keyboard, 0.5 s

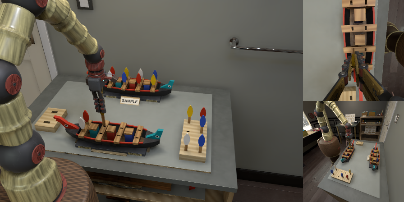R -239 765 991, 0 100 -1, -18 -1 -98, 6. Base. Camera 966, -1 59 81, 100 1 0

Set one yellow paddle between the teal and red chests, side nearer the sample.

> a1 f12 x6
